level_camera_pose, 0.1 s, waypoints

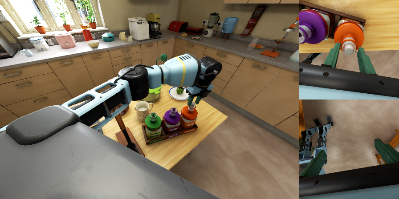R 519 271 -69, -10 97 -21, 90 0 -44, 110. L 242 398 385, 0 100 -1, 95 0 31, 40. Base. Head 26 44. Camera 622, 0 70 72, 100 0 0
R630568233490597479590500456110 L561599346500600499595500531040 B500500500 E500500

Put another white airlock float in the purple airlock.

R630568233491598481590500456110 L561592346 B499500500
